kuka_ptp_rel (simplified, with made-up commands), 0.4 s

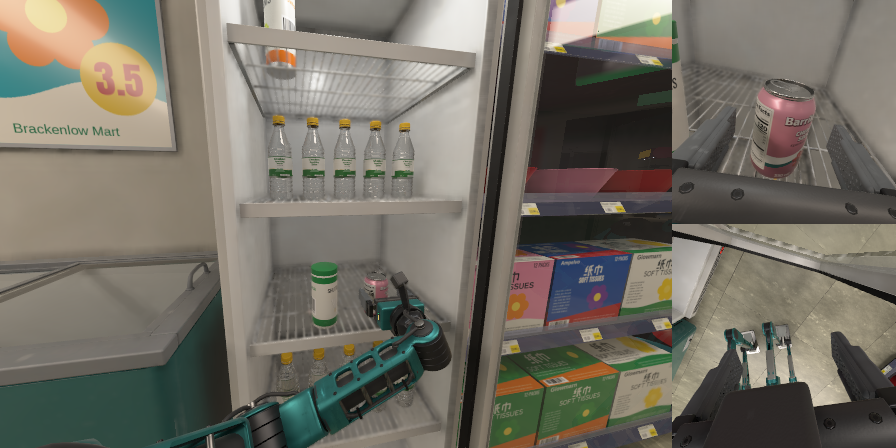R joints 133 36 -116 80 -57 98 -142, 483 -226 204, 0 0 -100, 0 -100 0, 94. L joints 45 15 -40 88 -45 -88 -113, 632 264 82, 71 70 -6, 70 -71 0, 94. Torso joints 21. Camera 117 53 359, 81 56 -17, 57 -82 0

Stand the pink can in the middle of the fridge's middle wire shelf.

L: PTP_REL {A1 2.36, A2 1.22, A3 1.62, A4 -5.95, A5 2.01, A6 5.27, A7 1.66}
